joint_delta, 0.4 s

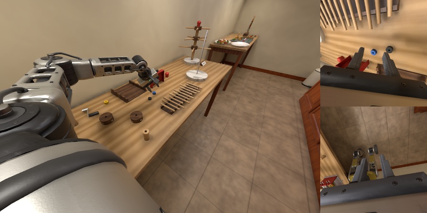R joints 143 46 -105 97 -51 109 -126, 360 -215 1266, 0 0 -100, 0 -100 0, 31. L joints 79 75 -87 89 -105 55 -92, 529 459 954, 49 4 -87, -82 37 -44, 46. Torso joints 442. Base. Head 40 42. Camera 104 54 1322, 57 48 -67, 64 -77 0

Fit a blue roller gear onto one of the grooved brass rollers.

R500499500499501501500500 L519400435397370539341500 B500500500
